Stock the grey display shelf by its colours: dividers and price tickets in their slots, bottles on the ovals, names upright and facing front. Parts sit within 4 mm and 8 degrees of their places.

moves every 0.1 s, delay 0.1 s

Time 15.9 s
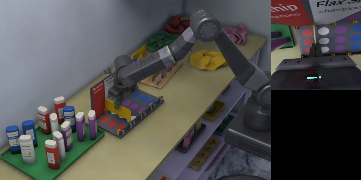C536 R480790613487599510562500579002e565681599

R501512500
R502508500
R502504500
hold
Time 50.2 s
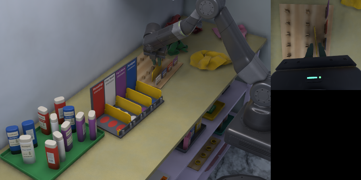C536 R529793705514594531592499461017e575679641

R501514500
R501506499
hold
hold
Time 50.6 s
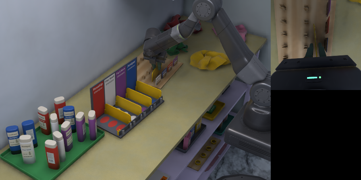C536 R529797705514594531592500461017e573681642

R501499500500499501483
hold
R501499500500500500500
hold
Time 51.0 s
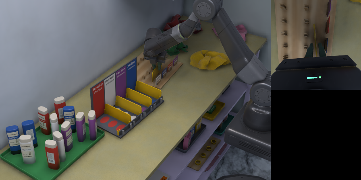C536 R529797705513594532593500462017e574681642

hold
hold
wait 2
R501489499
R500478498
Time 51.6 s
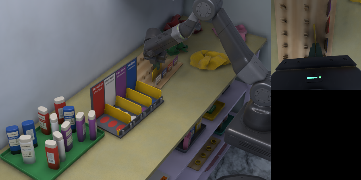C536 R529797705513594531593500462002e574681642

R499467491
R498460482500499500500
R495463469500495500500
R493471459500490500500
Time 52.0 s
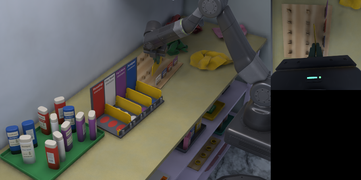C536 R528782700512594532593500464002e581672634

R490478453500485500500
R490482451500483500500
R488486450500483500500
R486489450500483500500
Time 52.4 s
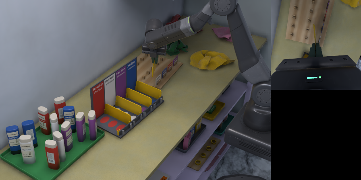C536 R524773679505594534599500486002e588665621

R485493450499483500500
R483495450499483500500
R482496450500483500500
R480497450500483500500
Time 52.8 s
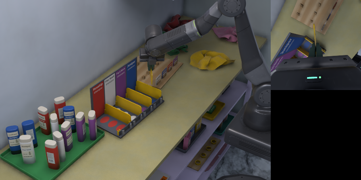C536 R516770657496594534599500512002e591663612

R479499451499483500500
R478501452499483500500
R477502452499483500500
R475503453499483500500
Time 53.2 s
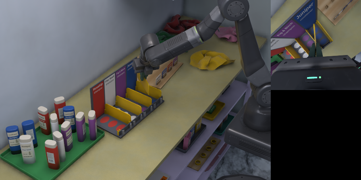C536 R506770635488594532593499537002e588664604

R472503455500483501500
R470503457500483501500
R466504459499483500500
R463505462499483500500
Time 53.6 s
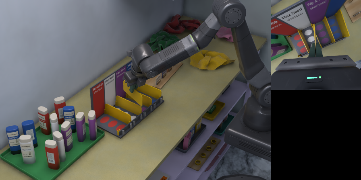C536 R495771617481594529582500557002e584667598

R460508467500483501500
R459511473500484501500
R463519479499489500500
R471525484499495500500
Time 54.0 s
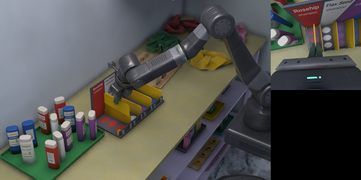C536 R477775602474594523565499576002e573676592

R484524491
R495518497500500501500
R501509500
hold
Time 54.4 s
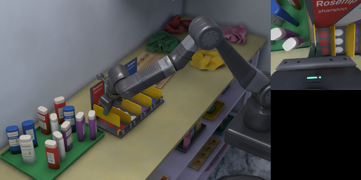C536 R468786597473594521561500579002e564684589

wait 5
R501498501
hold
hold
hold
R501501501
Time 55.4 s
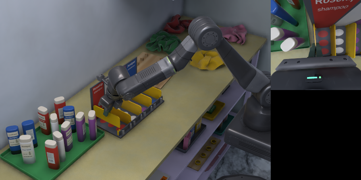C536 R468786598473594521561500579002e564684589

R500504501
R500506501
R500507500
R501510500
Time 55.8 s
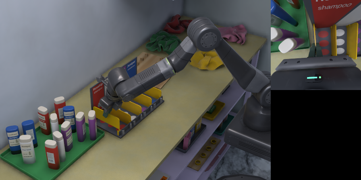C536 R468789598473594521561500579002e562686589

R502512500
R501513500
R501512500
R502508500
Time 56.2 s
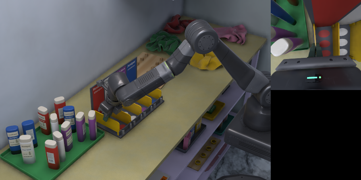C536 R468795598473594521561500579002e560688588

R502504500
hold
hold
R501500501500500500512
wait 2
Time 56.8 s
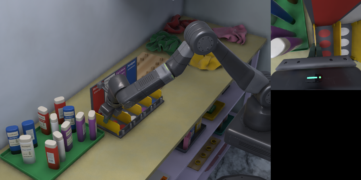C536 R468796598473594521561500579002e560688588

hold
hold
R501498500
R501492500
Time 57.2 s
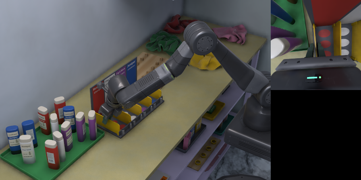C536 R468796598473594521561500579014e560689588

R501483500
R505472504500503500500
R511463512498510498500
R520463523497515497500
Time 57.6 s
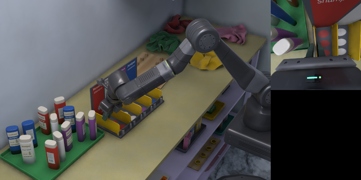C536 R469788599474594522564500577014e564683590

R527470534497517497500
R532479539497518497500
R535485542497519497500
R535488543496519498500
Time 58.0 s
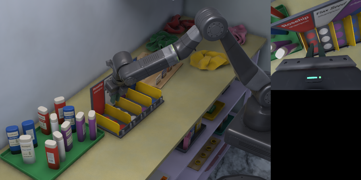C536 R481776614485596522582500557014e572675598

R535490543496519498500
R536493542496518498500
R535495542496518498500
R535497543496519498500
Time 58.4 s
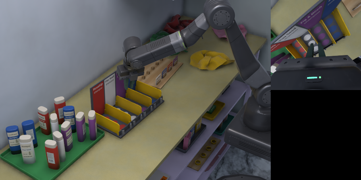C536 R496772633493598519595501532014e580669608

R535499544496518499500
R534501544496518499500
R532502544496518499500
R531504544496518500500
